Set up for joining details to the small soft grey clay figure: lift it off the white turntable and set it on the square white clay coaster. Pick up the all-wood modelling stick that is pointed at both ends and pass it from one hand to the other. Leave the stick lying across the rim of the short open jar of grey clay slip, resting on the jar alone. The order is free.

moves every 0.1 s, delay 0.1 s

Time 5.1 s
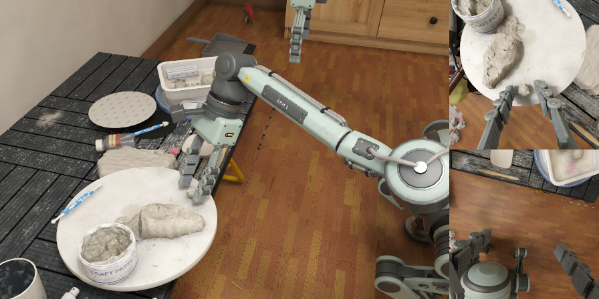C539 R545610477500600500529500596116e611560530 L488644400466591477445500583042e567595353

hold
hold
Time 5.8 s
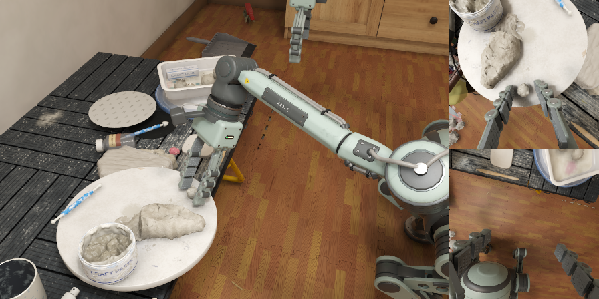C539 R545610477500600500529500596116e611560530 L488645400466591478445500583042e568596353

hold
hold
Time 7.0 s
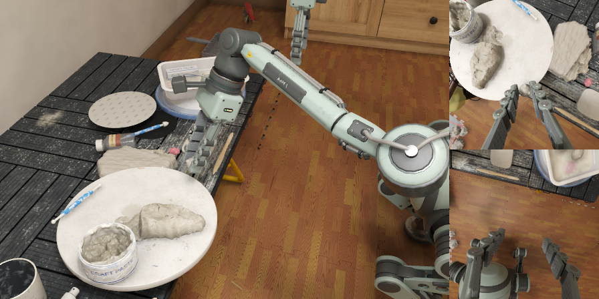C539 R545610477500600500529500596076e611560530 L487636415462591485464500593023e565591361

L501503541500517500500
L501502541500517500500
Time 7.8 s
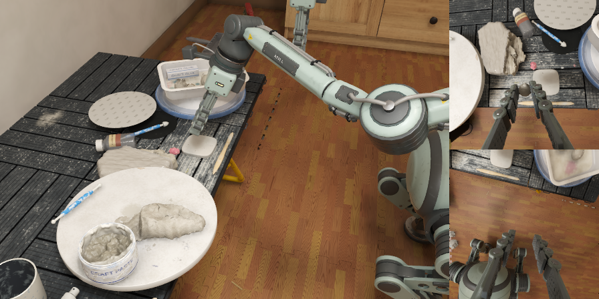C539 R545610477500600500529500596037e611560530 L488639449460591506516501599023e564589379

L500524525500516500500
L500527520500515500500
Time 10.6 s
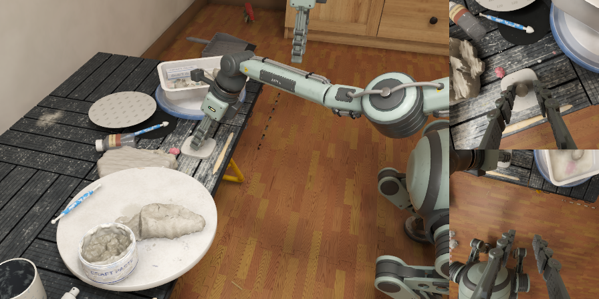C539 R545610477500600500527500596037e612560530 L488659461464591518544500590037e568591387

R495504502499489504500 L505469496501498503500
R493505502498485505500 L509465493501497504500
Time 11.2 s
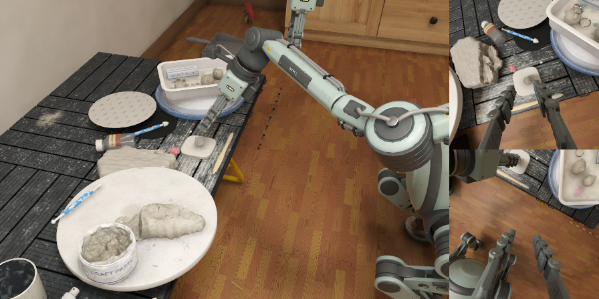C539 R540614479490599493493506600037e615563532 L498640451447583515532503595037e568597366

R490508500497483506500 L533484469503490512500
R488509498497483505500 L533484468503490513500e513513465
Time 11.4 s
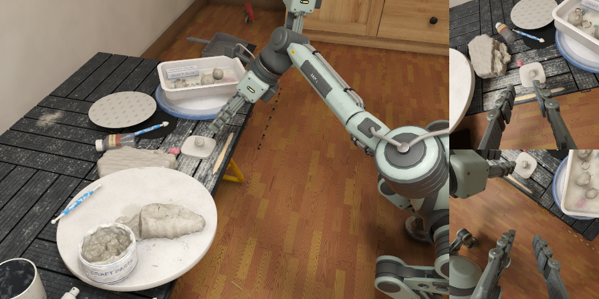C539 R538615479487599490479507598037e616564533 L506636445438577513525504597037e571601357

R483512494498484505500 L533485468502490513500e512510470
R479515490498484506500 L533485469502490512500e513510475
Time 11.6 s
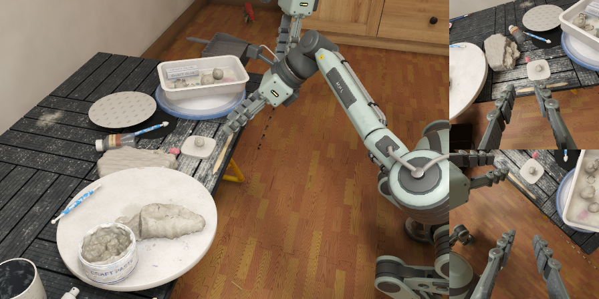C539 R535617478485598487470508595037e615566532 L511633439431572511519504598037e573603349

R475519486498484506500 L533484469502489512500e514510478
R472520483498484506500 L533484469502489512500e514509481
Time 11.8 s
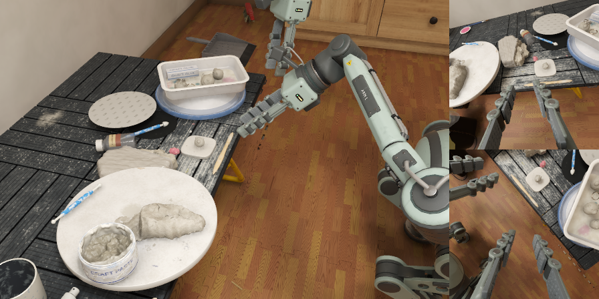C539 R530621476483597483458508590037e613568529 L519630433424565507512503599037e577605344

R471520481498484505500 L532485469502490512500e514508483
R472520482498484505500 L530486471502491511500e513508486
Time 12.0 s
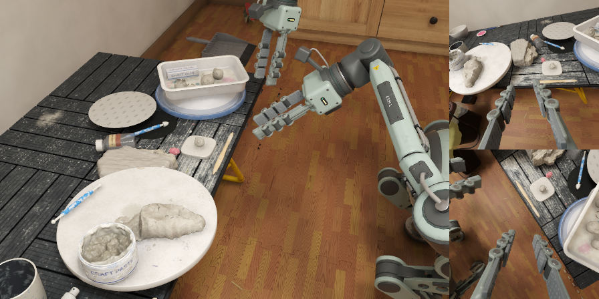C539 R524625472482596479447508584037e609570524 L526626426418558502504502600037e580607340

R473520483498483506500 L523488477501492509500e509506491
R475519483498484507500 L516492485500494507500e506504496
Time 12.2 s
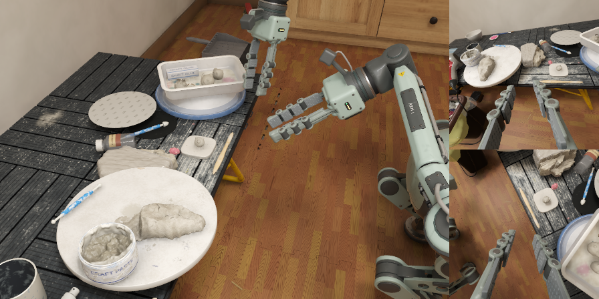C539 R518630468481595475436507577037e605572519 L533623420414551498498500600037e582608337

R476520480498485506500 L508496492e503502499
R476522477498485505500
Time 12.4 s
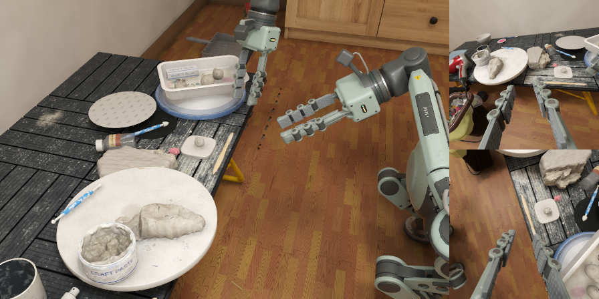C539 R512634464480594471427505568037e602575513 L536621417412547495495500600037e583608337

R478525474498485505500 L499501499500499500500
R480525472498487506500
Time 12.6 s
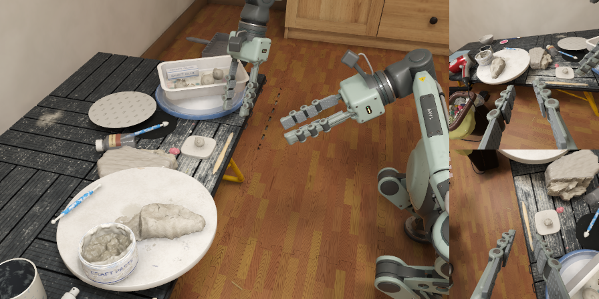C539 R507639459481593467419504559037e598577505 L536621417412547495494500600037e583609337

R485522476499490505500
R490514483499492503500
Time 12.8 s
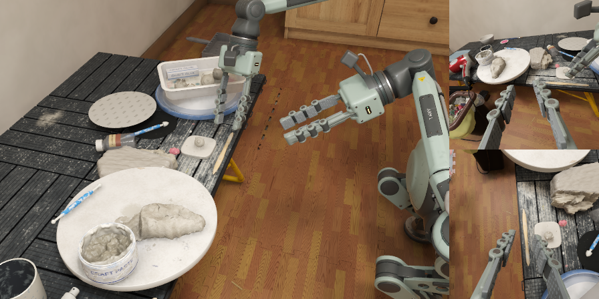C539 R503646452481591464413501549037e595579498 L536622417412547494494500600037e583609337

R495507491
R498503497500499501500
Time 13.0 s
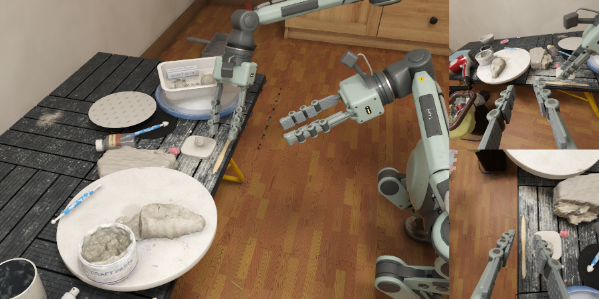C539 R501648450482591462411501546037e594580494 L536622417412547494493500600037e583609337

hold
hold
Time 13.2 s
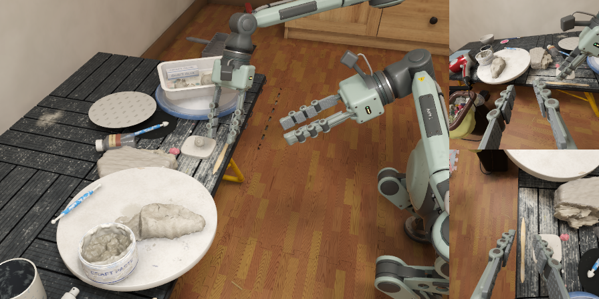C539 R501648450481591462411500545037e594580494 L536622417412547494493500600037e583609337

R498508495500501500488
R496517490
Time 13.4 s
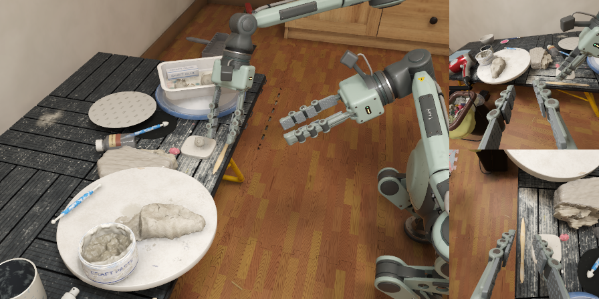C539 R501648449481591463411500546037e594580493 L536622417412547494493500600037e583609337

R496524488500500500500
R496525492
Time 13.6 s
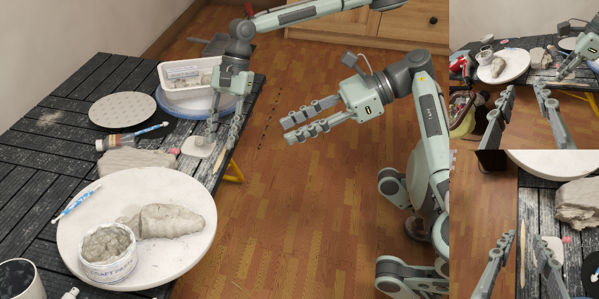C539 R500653447481591462411500546037e593582488 L536622417412547494493500600037e583609337

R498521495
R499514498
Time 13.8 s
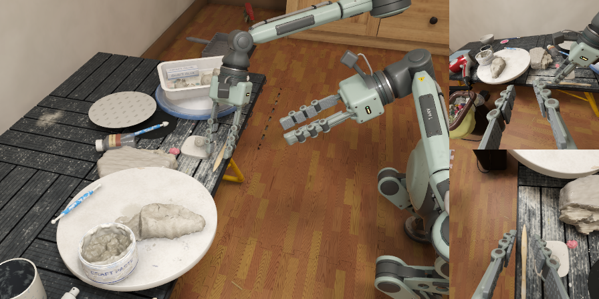C539 R499659445481591462411501546025e592583483 L536622417412547494493500600037e583609337

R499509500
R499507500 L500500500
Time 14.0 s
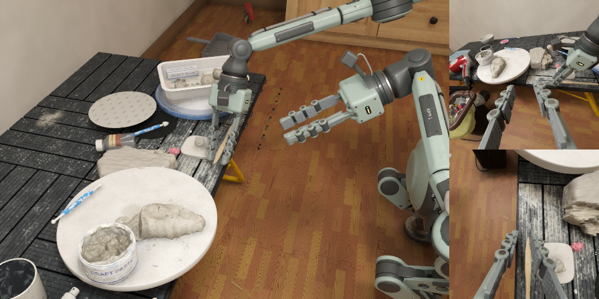C539 R499661445481591462411500546025e592583481 L536622417412547494493500600037e583609337

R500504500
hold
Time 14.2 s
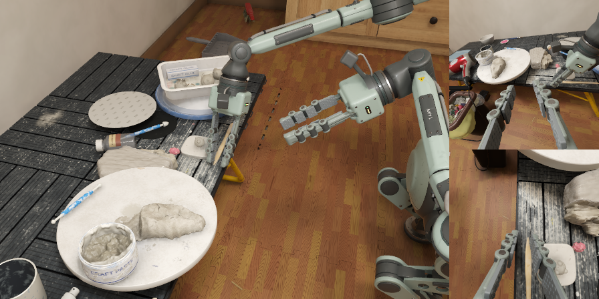C539 R499662445481591462411500546026e592583480 L536621417412547494493500600037e583609337

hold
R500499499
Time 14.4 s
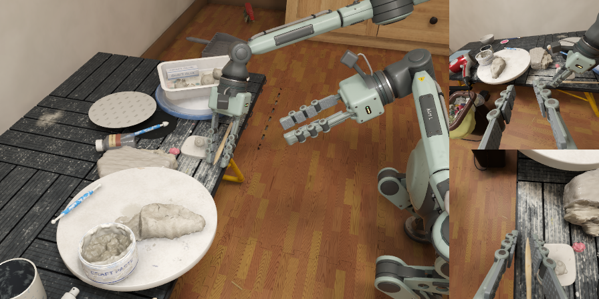C539 R499662445480591462411500546026e592584480 L536621417412547494493500600037e583609337

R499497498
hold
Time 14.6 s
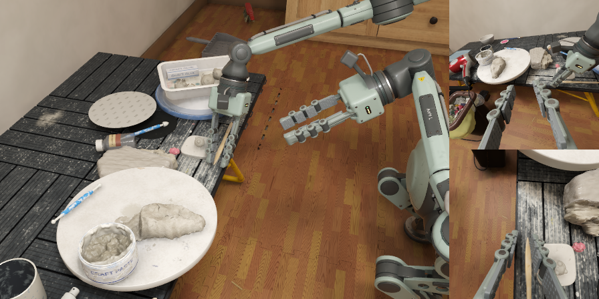C539 R499662445481591463411500546025e592583480 L536622417412547494493500600037e583609337

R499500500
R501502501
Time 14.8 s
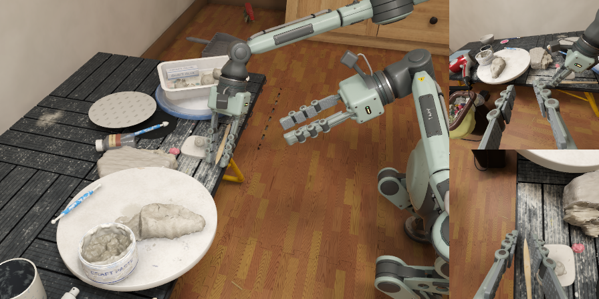C539 R499662444481591463411500546025e591583479 L536622417412547494493500600037e583609337

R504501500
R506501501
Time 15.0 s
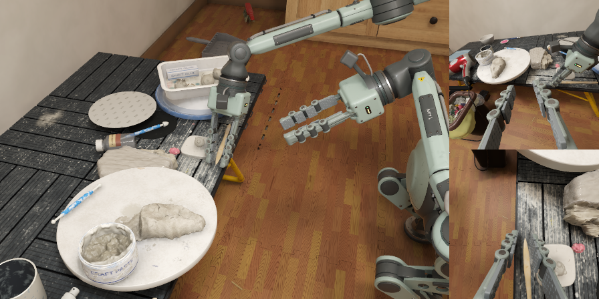C539 R499662445481591463411500546025e592584481 L536622417412547494493500600037e583609337

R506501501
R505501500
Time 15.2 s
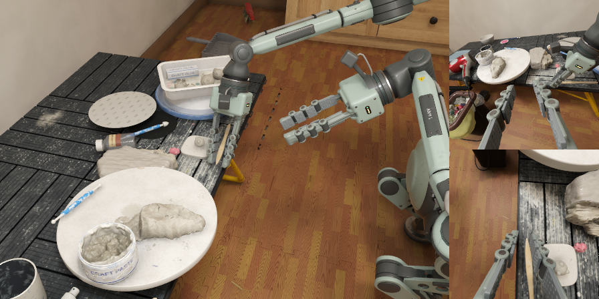C539 R500662445481591463411500546025e593585484 L536622417412547494494500600037e583609337

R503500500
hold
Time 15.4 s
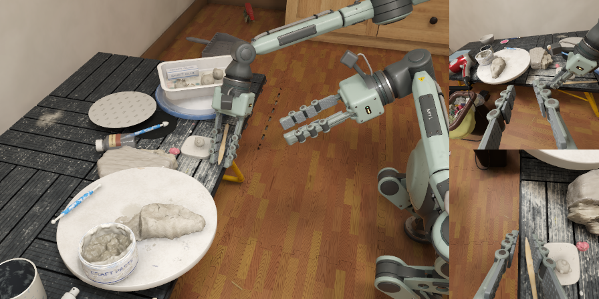C539 R501662445481591463411500546025e594585485 L536622417412547494494500600037e583609337

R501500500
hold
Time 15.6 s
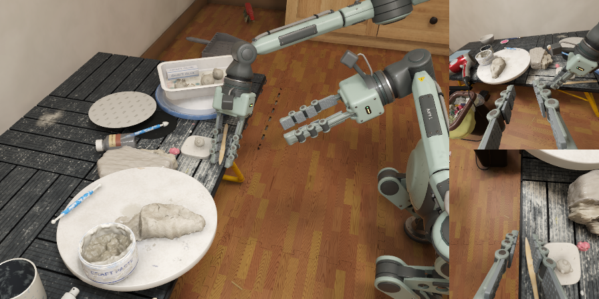C539 R502662445481591463411500546025e594586485 L536622417412547494493500600037e583609337

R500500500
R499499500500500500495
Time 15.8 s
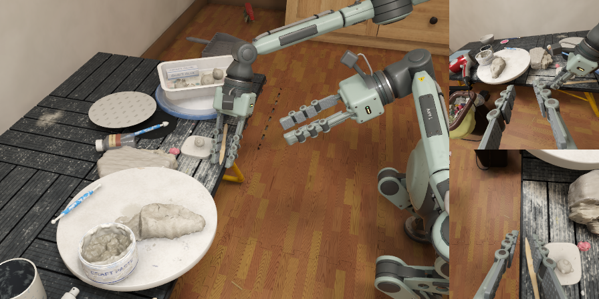C539 R502662445481591463411500546025e594586486 L536622417412547494493500600037e583609337

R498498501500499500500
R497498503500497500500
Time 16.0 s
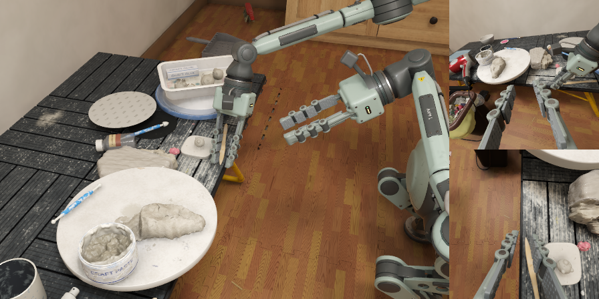C539 R501662445481591463411500546025e594585485 L536622417412547494493500600037e583609337

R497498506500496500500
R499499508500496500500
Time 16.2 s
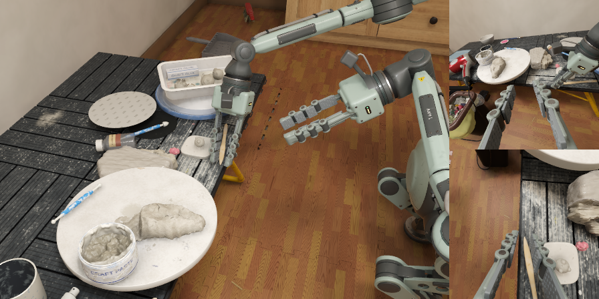C539 R501662446482591462410500543025e593584483 L536622417412547494493500600037e583609337

R500501511500496500500
R501501511500496500500
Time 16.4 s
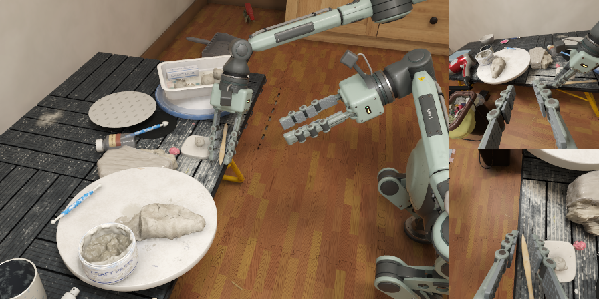C539 R501662448483591461409500540023e592583482 L536622417412547494493500600037e583609337

R501501508500497500500
R501502506500498500500
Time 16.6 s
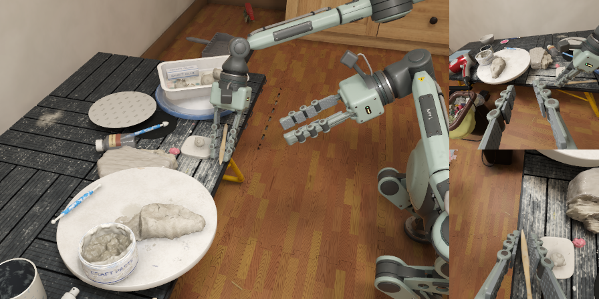C539 R501662450484591461407500538020e592583482 L536622417412547494493500600037e583609337

R501503503
R500503502
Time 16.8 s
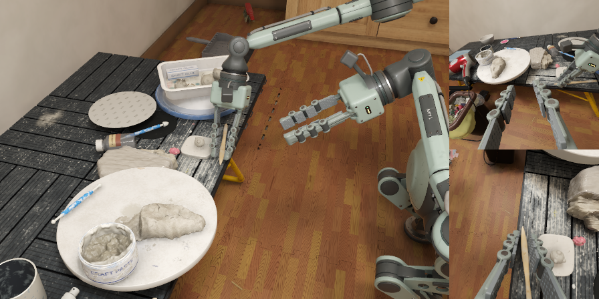C539 R501662451485590460407500537020e592583482 L536622417412547494493500600037e583609337

hold
hold
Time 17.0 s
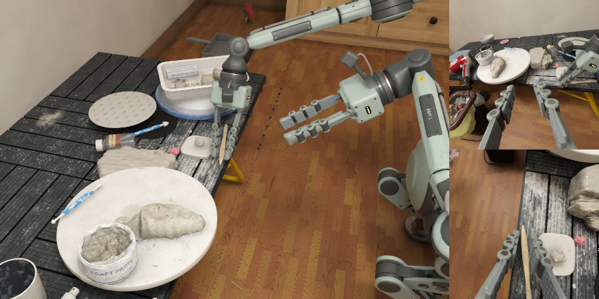C539 R501663451485590460407500537020e592583481 L536621417412547494493500600037e583609337

R500502500501500500490
R500502500501500500490
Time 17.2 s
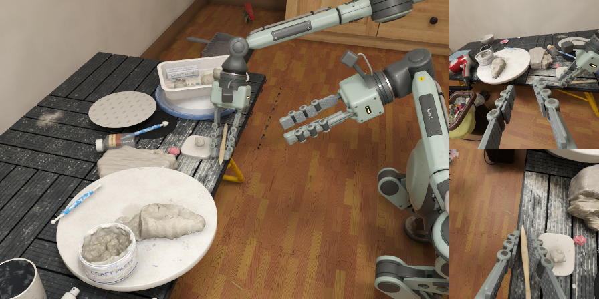C539 R501663451485591460407500537020e592583481 L536621417412547494493500600037e583609337

R500502500500500500490
hold
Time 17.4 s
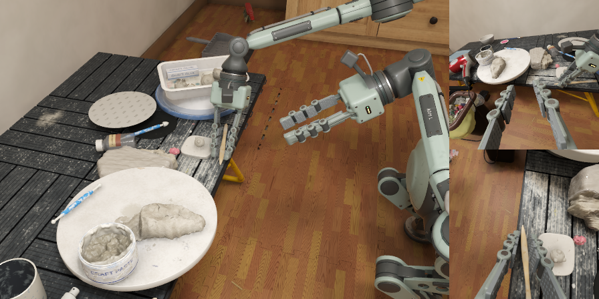C539 R501663451485591461407500536020e592583481 L536621417412547494493500600037e583609337

R501502500500500500491
R501501500500500500496
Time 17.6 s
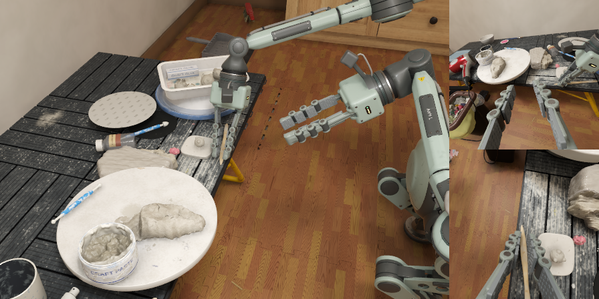C539 R501663451485591461407500536012e592583481 L536622417412547494493500600037e583609337

hold
R500501500500500500495
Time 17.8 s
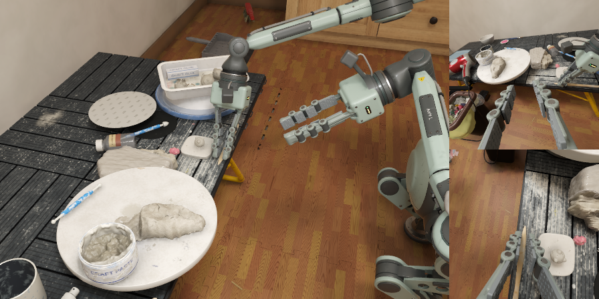C539 R501663451485591461407500536012e592583481 L536622417412547494493500600037e583609337

hold
hold
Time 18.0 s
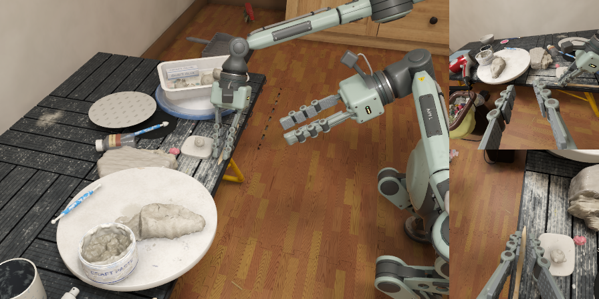C539 R501663451485591460407500536012e592583481 L536621417412547494493500600037e583609337

hold
R500501501500500500504
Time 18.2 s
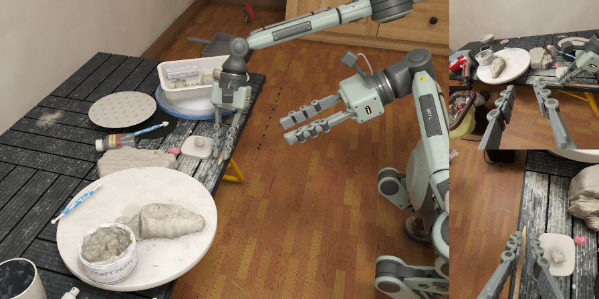C539 R501663451485591460407500536011e592583481 L536621417412547494493500600037e583609337

hold
hold
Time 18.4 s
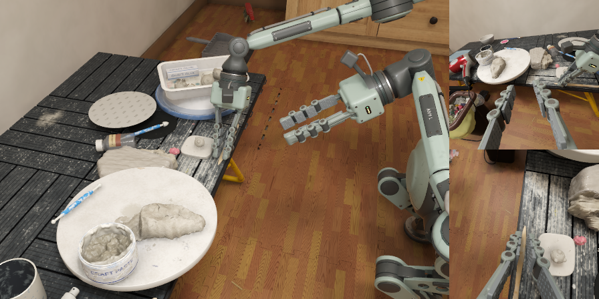C539 R501663451485590460407500536011e592583481 L536621417412547494493500600037e583609337

R500501500
hold
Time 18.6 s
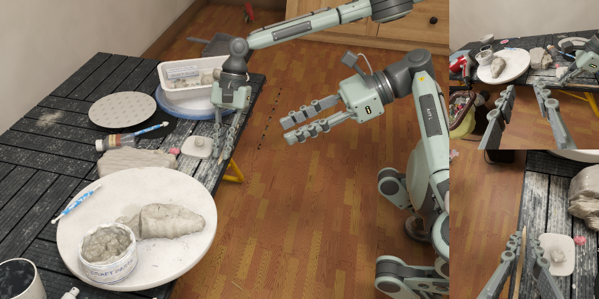C539 R501663451485590460407500536012e592583481 L536621417412547494493500600037e583609337

hold
hold
R500490500500502500500
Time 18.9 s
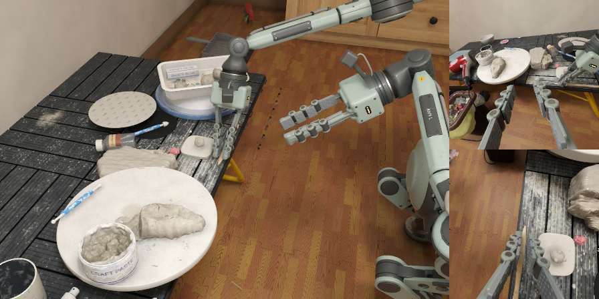C539 R501663451485590460407500536012e592583481 L536621417412547494493500600037e583609337

R499477498500505500500e505496529
R498465492500507500500e503489528
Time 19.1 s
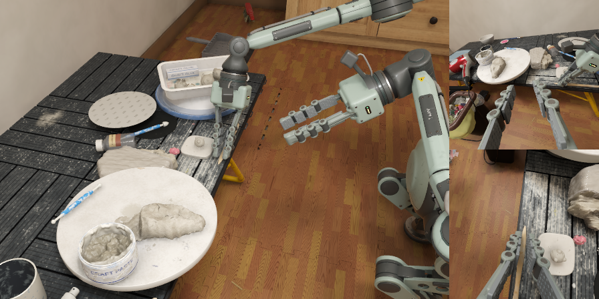C539 R501660451484591461408500539012e593582488 L536622417412547494494500600037e583609337

R498461486500509499500
R497469485500513500500
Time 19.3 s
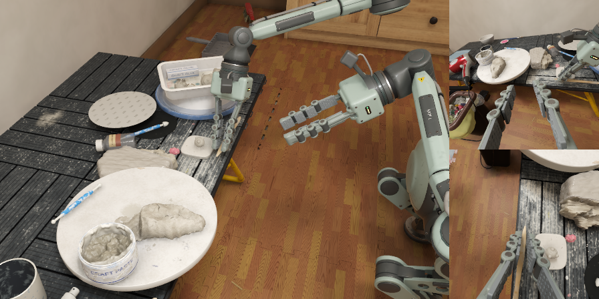C539 R500651449481591462410500544012e593580492 L536621417412547494493500600037e583609337

R497482487500516500500
R497488486499517500500
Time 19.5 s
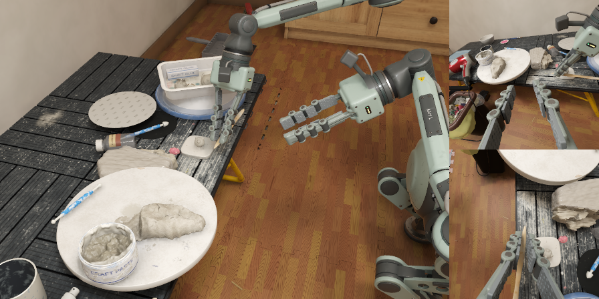C539 R500645446477591465416499554012e594578495 L536622417412547494494500600037e583609337

R496487484499518500500
R495486481499518500500
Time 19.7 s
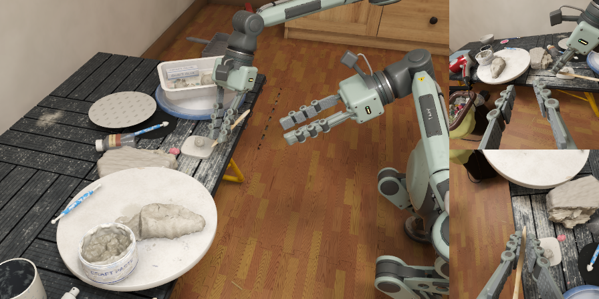C539 R499643443472591468424500565012e594578495 L536622417412547494493500600037e583609337

R495486478500518500500
R495487477500518500500
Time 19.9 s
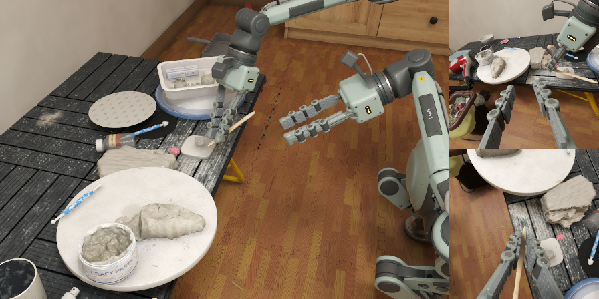C539 R498640438468591472433500575012e592576493 L536622417412547494493500600037e583609337

R495486477500518500500e491489485
R494486478500518500500
